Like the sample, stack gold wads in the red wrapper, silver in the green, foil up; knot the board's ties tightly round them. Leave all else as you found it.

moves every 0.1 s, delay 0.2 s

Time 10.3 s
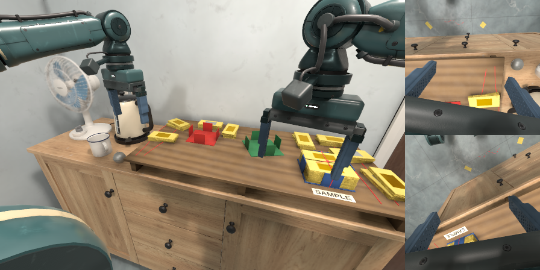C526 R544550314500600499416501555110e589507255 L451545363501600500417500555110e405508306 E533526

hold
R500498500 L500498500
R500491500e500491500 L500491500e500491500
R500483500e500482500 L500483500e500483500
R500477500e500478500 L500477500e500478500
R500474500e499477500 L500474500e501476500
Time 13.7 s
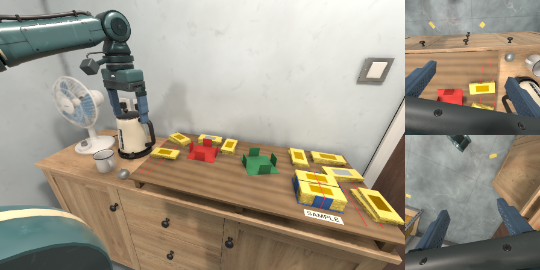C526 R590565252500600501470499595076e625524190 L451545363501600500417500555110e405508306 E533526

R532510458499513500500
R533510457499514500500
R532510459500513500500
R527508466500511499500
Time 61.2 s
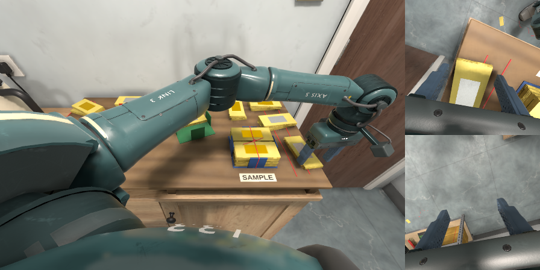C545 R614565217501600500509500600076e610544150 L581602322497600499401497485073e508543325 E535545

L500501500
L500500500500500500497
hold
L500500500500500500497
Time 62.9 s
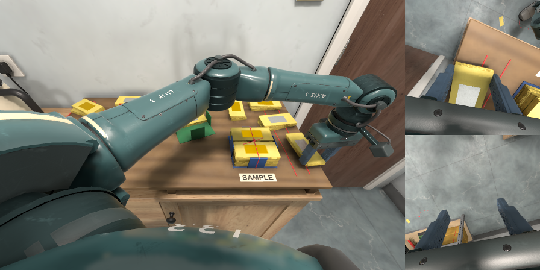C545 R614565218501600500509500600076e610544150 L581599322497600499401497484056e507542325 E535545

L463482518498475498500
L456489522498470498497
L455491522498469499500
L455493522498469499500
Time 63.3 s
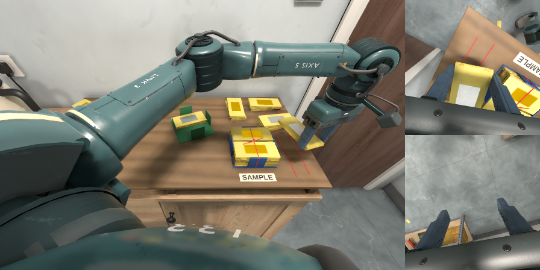C545 R614565218500600500509500600076e610544151 L574586326498600498405498469055e497535333 E535545

L455495523498469498500
L454497523498469498500
L455499523499469498500
L455501523499469498500
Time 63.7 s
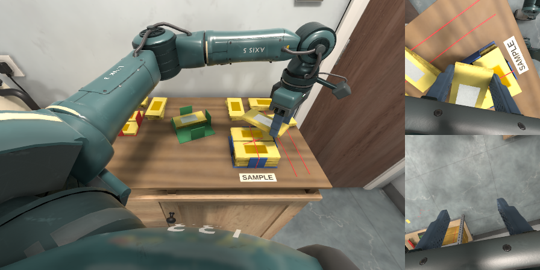C545 R614565218500600500509500600076e610544150 L552582337504600496433499426055e475535342 E535545

L455502523499469498500
L455504524500469498500e450502497
L455506524500469497500e452502494
Re500499500 L455508524501470498500e453503491
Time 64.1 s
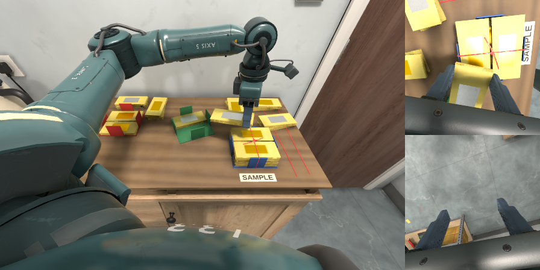C545 R615565217500600500509500600076e610544150 L532582347509600497474499403055e453536344 E535545

L456509523501471498500e457503488
L463508520500476498500
L473505515500482499500
L485503508500490500500
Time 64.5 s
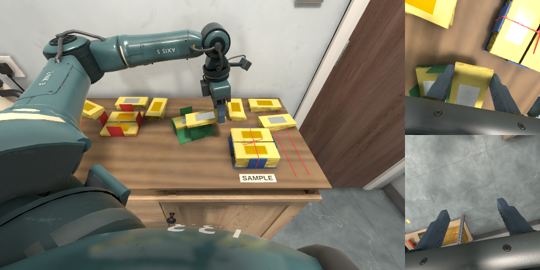C545 R614566218500600500509500600076e610545150 L515586356513599502514500401055e432538340 E535545

hold
hold
L500500500501500500500
L500500500
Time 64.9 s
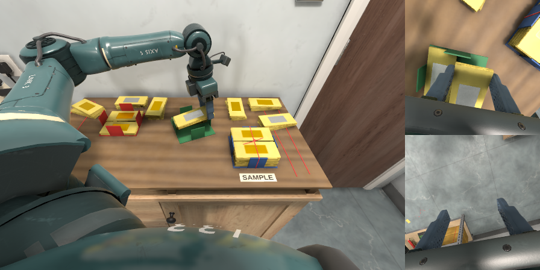C545 R615565218501600500509500600076e610544150 L505587361514599505536500407055e426538337 E535545

hold
L501501500
L502506500500500501500
L502511500
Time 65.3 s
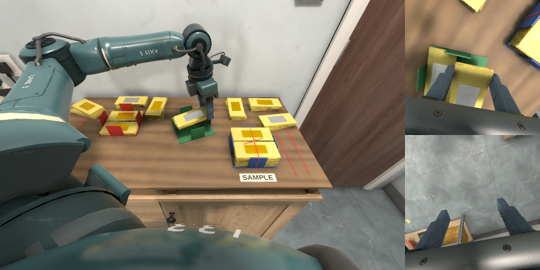C545 R614565218501600500509500600076e610544150 L505587361514599506537500407055e425538337 E535545

L501511500
L499510499
L498511498499500501500
L498513499
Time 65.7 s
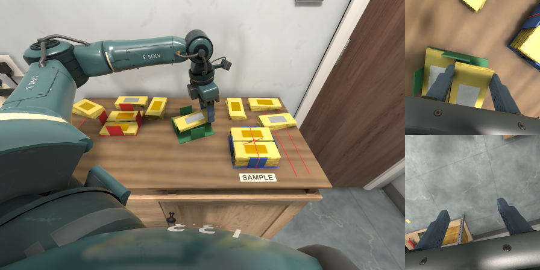C545 R614565217501600500509500600076e610544150 L506590361513599506537501407055e426539338 E535545

L499517500
L500520500500500502500
L500517500499500504500
L500513499498500504500
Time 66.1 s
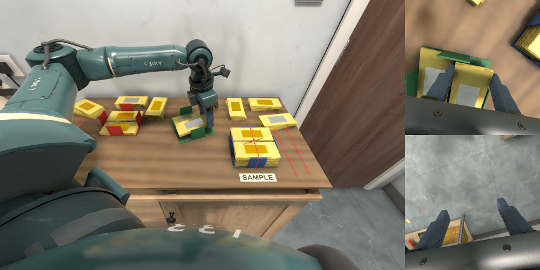C545 R614565218501600500509500600076e610544150 L505596361512599505537500407055e426541338 E535545

L500508499499500503500
L500503500500500501511
hold
hold
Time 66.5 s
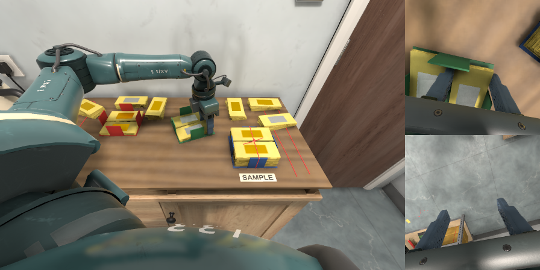C545 R614565217501600500509500600076e610544150 L505602361507600503537501407055e429543339 E535545

hold
hold
L500501500
hold
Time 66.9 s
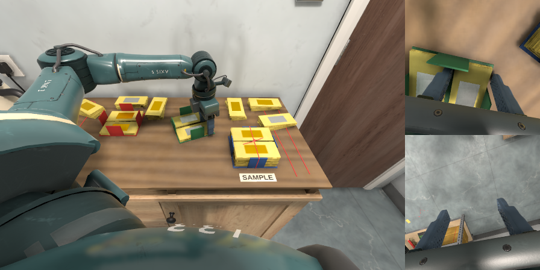C545 R614565218501600500509500600076e610544151 L505602361507600504537501407065e429543339 E535545

hold
L500488500
L499475501499500500510
L493466504499501500500
L485465509500502501500
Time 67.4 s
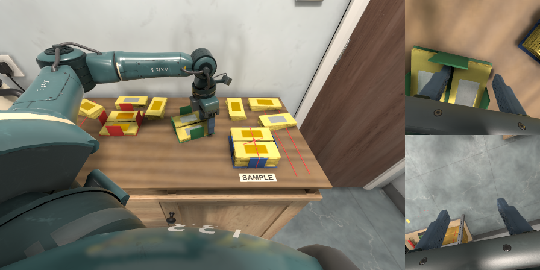C545 R614565217501600500509500600076e610544150 L505599361507600503537501407066e429542339 E535545

L472474516500505501500
L461485521499507501500e479494490
L455491524499507502500e477494488
L455493524499507502500
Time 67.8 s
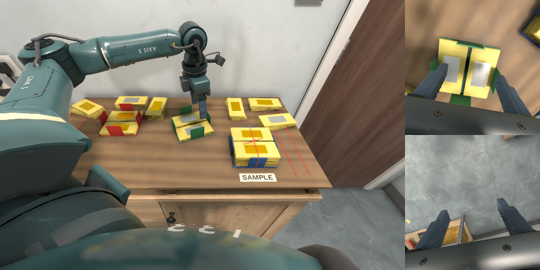C545 R614565218500600500509500600076e610544151 L498587365507600503533501406076e425539337 E535545

L456496524499507502500
L455497525500508502500
L454500525500508502500
L455503524500507501500
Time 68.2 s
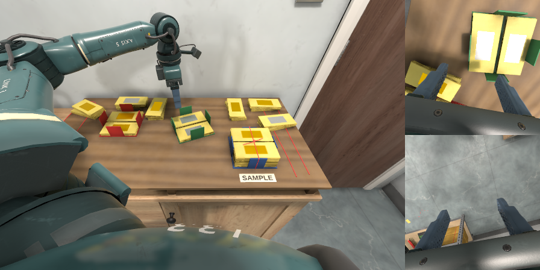C545 R614566218500600500509500600076e610544150 L479584375505600501522500403076e416538332 E535545

L455505524499507502500
L456506524499508502500
L456509524500508502500
L458510523501507502500
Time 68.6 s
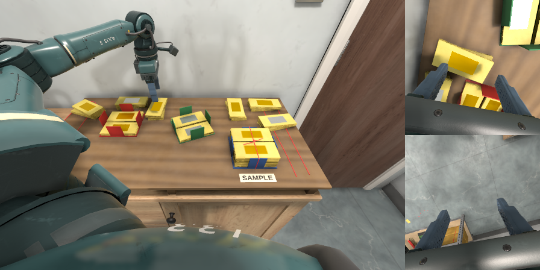C545 R614566218501600500509500600076e610544150 L459585386502600500511499401076e411539329 E535545

L464508519500506501500
L474506514500505501500
L486504508
hold
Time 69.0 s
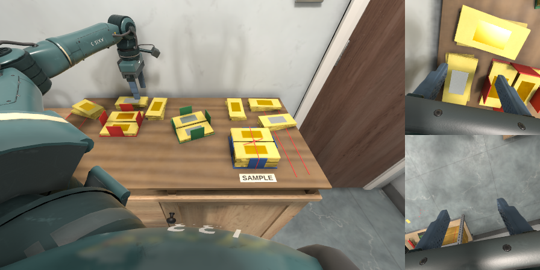C545 R615565217501600500509500600076e610544150 L440589397500600499500499400076e410540328 E535545

hold
hold
L503507503500499500497
L505515505501498499497
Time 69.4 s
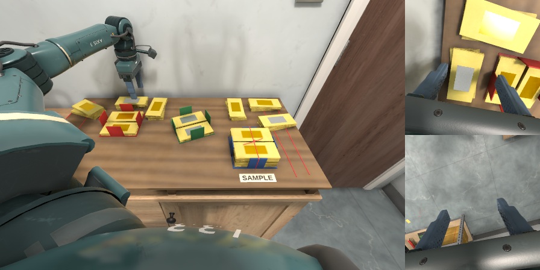C545 R614566218501600500509500600076e610544150 L438590398500600499498499400076e410540329 E535545

L504520503
L501520501
L500519500
L500517500
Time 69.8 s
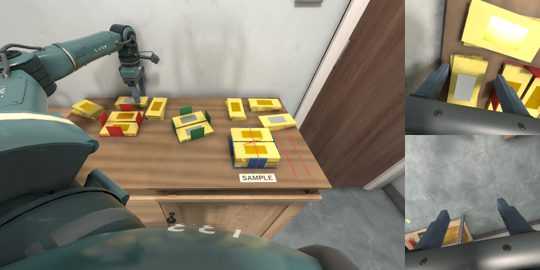C545 R614566218501600500509500600076e610544150 L439597399501600500500500400073e411541329 E535545

L500511500
L500505500500500500497
hold
L500500500500500500497
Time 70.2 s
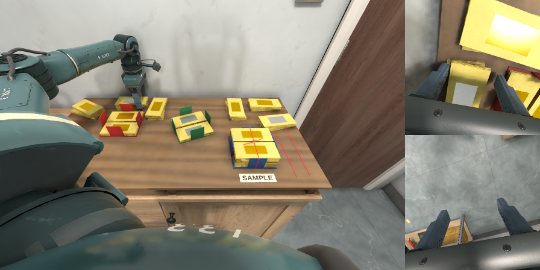C545 R614565217501600500509500600076e610544150 L439602399501600500500500400073e412543329 E535545

hold
L500499500500500500497
hold
L500500500500500500497
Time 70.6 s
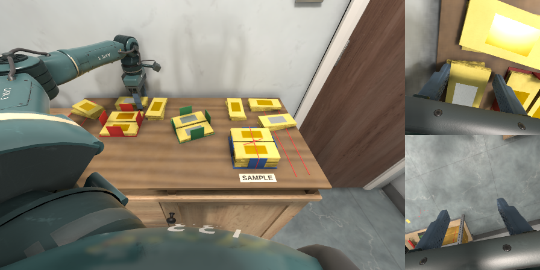C545 R614566218501600500509500600076e610544150 L439603399500600500500500400065e412543329 E535545

hold
L500500500500500500497
hold
L500500500500500500497
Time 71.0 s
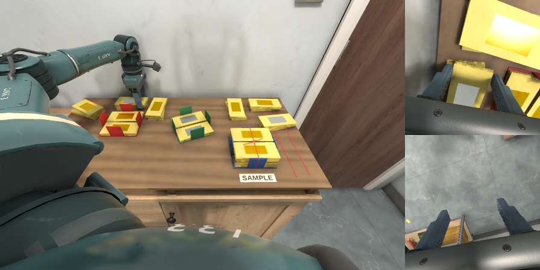C545 R614566218501600500509500600076e610544150 L439603399500600500500500400062e412543329 E535545

hold
L500498500500500500497
L500488499500500500497
L501476497500500500497
Re500500499 L506465495500503499497e497489498
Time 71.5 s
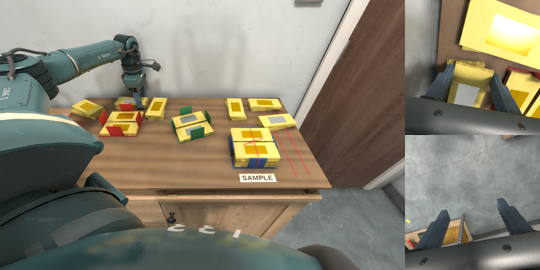C545 R614565217501600500509500600076e610544150 L439602399500600500500500400057e412543329 E535545

L513461492500507499497
L525471485499514499500
L537484478499519498497
L542490473499522497500
